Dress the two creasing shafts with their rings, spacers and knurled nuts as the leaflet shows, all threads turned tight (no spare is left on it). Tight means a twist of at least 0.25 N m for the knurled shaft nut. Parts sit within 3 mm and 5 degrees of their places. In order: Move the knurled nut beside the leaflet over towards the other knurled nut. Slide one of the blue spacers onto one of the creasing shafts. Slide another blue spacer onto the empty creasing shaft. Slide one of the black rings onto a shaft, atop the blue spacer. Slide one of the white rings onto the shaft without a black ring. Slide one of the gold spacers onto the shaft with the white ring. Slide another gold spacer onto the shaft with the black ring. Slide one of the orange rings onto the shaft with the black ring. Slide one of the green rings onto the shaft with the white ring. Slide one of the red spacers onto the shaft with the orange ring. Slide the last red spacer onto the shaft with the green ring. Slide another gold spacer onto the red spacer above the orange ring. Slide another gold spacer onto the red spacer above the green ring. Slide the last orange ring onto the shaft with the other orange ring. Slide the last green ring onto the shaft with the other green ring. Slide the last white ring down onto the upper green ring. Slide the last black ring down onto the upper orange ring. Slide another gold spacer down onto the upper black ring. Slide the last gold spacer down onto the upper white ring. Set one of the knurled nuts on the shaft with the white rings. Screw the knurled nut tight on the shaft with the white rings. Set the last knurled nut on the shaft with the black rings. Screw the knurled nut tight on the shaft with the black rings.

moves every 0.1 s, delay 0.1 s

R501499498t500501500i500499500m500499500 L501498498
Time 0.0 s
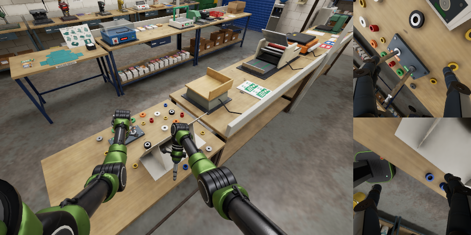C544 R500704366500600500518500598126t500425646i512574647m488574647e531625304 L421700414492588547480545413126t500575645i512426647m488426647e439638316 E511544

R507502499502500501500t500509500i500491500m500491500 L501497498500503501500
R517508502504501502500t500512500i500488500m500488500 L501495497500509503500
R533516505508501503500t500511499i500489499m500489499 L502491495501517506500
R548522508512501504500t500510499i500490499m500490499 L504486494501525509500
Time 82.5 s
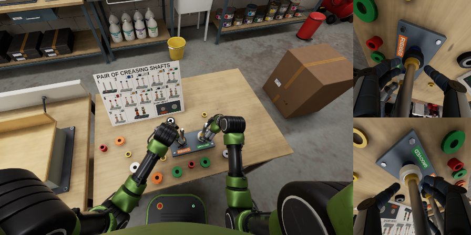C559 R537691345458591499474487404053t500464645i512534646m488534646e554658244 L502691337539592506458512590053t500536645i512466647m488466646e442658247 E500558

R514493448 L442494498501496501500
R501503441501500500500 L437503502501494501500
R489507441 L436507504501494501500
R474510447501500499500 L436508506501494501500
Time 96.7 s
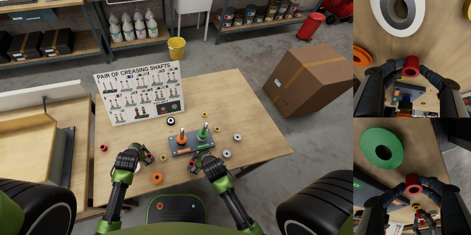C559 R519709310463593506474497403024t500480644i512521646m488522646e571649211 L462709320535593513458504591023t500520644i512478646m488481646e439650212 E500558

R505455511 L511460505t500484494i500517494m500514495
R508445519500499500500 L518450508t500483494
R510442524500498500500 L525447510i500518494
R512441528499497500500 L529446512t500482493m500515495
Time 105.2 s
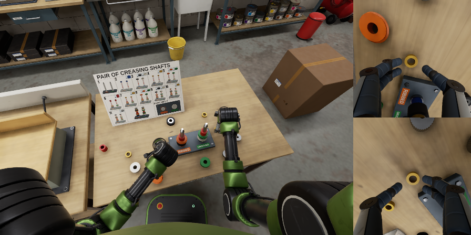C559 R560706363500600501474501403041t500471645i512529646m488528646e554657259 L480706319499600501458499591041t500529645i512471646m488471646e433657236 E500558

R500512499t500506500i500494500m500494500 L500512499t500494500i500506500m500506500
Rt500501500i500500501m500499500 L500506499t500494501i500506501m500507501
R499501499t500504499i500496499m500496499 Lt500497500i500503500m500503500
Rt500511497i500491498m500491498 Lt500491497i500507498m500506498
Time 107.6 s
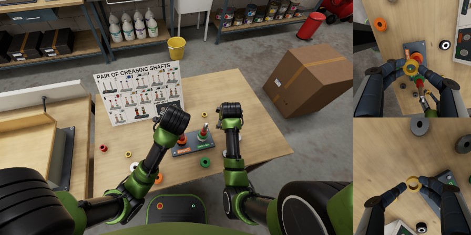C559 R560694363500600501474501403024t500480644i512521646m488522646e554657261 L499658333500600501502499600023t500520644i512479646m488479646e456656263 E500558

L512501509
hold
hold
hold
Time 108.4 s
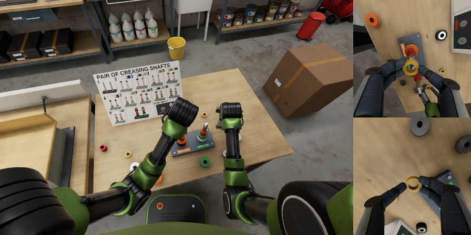C559 R560694363500600501474501403024t500480644i512521646m488522646e554657261 L506657338500600501509499600023t500520644i512479646m488479646e460655267 E500558

L499515500
L499518500498500501500
L499518500
L499519500499500501500
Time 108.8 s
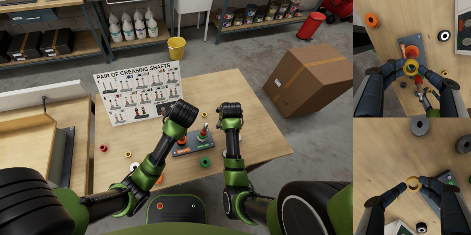C559 R560694363500600501474501403024t500480644i512521646m488522646e554657261 L505663338499600499509501600023t500520644i512479646m488479646e459655267 E500558

L499523499
L499527499
L499532498
L499531499
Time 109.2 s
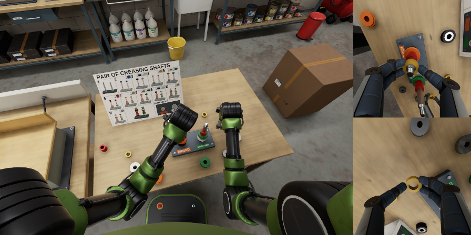C559 R560694363500600501474501403024t500480644i512521646m488522646e554657261 L505671338498600498509502600023t500520644i512479646m488479646e457656264 E500558

L499525499
L499517499t500491497i500509497m500508498
L500509499t500497499i500503499m500503499
Lt500501500i500499500m500499500
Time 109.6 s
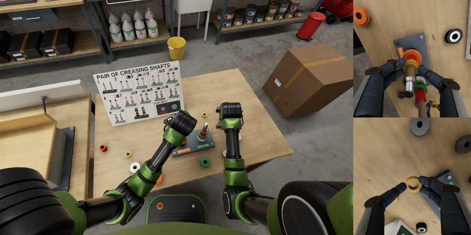C559 R560694363500600501474501403024t500480644i512521646m488522646e554657261 L505679338498600498509502600024t500520644i512479646m488479646e454657261 E500558

Lt500502500i500498500m500498500
Lt500503500i500497500m500497500
Lt500504500i500496500m500496500
Lt500507501i500493500m500493500
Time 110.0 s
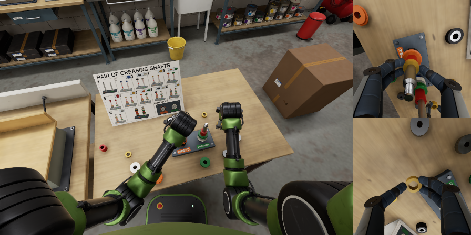C559 R560694363500600501474501403024t500480644i512521646m488522646e554657261 L506680338498600498509502600030t500523644i512476646m488476646e454657260 E500558

L499499499t500507501m500495500
hold
hold
hold
Lt500501500
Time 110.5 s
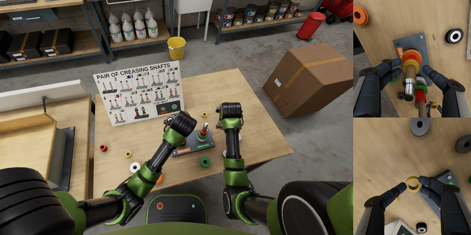C559 R560694363500600501474501403024t500480644i512521646m488522646e554657261 L505680338498600498509502600043t500531645i512470646m488470646e454657260 E500558

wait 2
R498494498 L496495499
R495486497 L490490499t500505500i500496500m500495500
R491473494 L479484495500500499500t500513500i500487500m500487500
R488462492 L469482488500500497500t500513500i500487500m500487500
R485452489 L465493474499499493500
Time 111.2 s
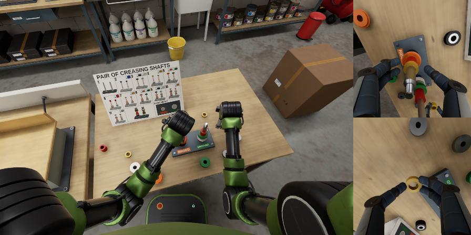C559 R559691362500600501474501403024t500480644i512521646m488522646e554657261 L502677338498600498509502600053t500536645i512466647m488466646e453657260 E500558

R483446488 L466507462499498490500
R480444486 L469520453498497489500
R477445485 L471525451498496488500
R473450481499501500500 L472527451498497488500
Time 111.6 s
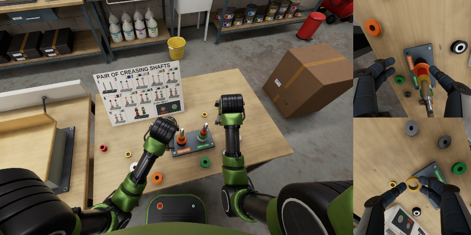C559 R554674358500600501474501403024t500480644i512521646m488522646e553657263 L492678328508600497507502600070t500544645i512457647m488457646e442658246 E500558

R468456478 L473527451498497488500
R464469475 L473527450498497488500
R462482474 L473527450498497488500
R469494478500500500500 L474526452498497489500
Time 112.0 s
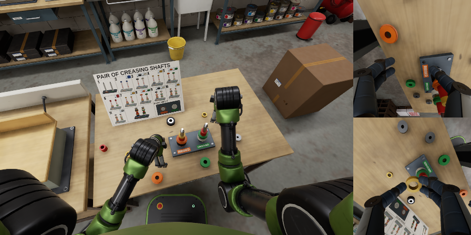C559 R544658352500600501474501404024t500480644i512521646m488522646e551656267 L483687311522597495504504600071t500545645i512457646m488457646e430653222 E500558

R478500484 L477523456499497490500
R489503491 L482518466499498492500
L488513477499498494500
L494507488
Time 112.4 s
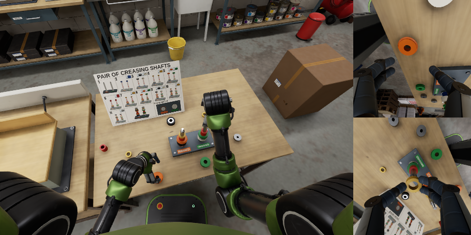C559 R535657346501600501474501404024t500480644i512521646m488522646e549657265 L475695297534594494501506600071t500545645i512457646m488457646e427643201 E500558

hold
hold
Rt500512496m500486495
R500499499
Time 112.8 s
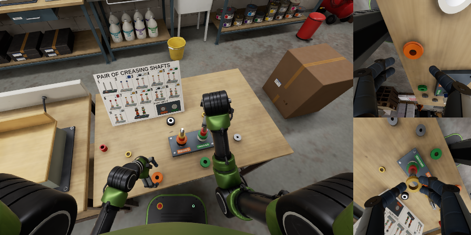C559 R535658346500600501474501404024t500480644i512521646m488522646e549657264 L473697294537593494500506600071t500545645i512457646m488457646e429641196 E500558

R500500499
R501504499499500501500
R502510500
R502515500498500502500
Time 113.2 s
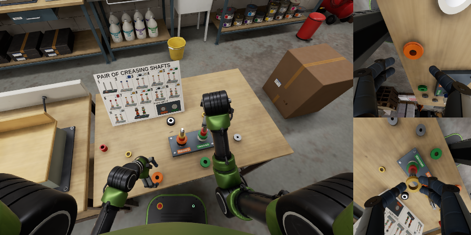C559 R535658346500600501474501404024t500480644i512521646m488522646e549657264 L473697294537593494500506600071t500545645i512457646m488457646e429641196 E500558

R502518500
R501518499
R501518499
R500522498
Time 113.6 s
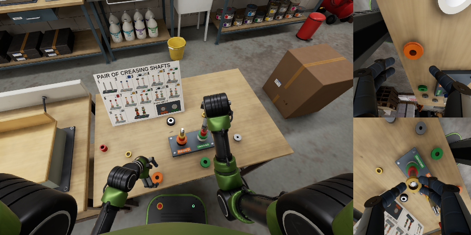C559 R535663346499600499474499404024t500480644i512521646m488522646e550657262 L473697293537593494500506600071t500545645i512457646m488457646e429641196 E500558

R500528499
R500532499
R500531499
R500525499
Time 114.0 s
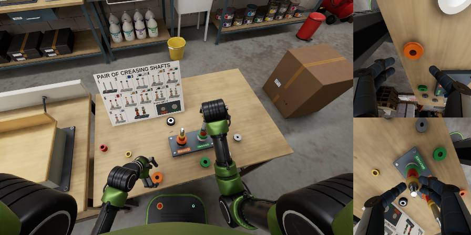C559 R535672346499600499474498404024t500480644i512521646m488522646e552658257 L473697294537593494500506600071t500545645i512457646m488457646e429641196 E500558

R500517499t500509497i500493498m500490497
Rt500503499i500498499m500496499
R500503499t500499500i500501500m500501500
Rt500498500i500502500m500502500
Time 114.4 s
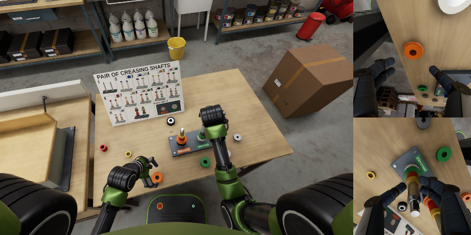C559 R535680346499600499474498404025t500479644i512521646m488522646e553658254 L473697294537593494500506600071t500545645i512457646m488457646e429641196 E500558

Rt500497500i500503500m500503500
Rt500496500i500504500m500504500
Rt500493500i500506500m500506500
Rt500494501
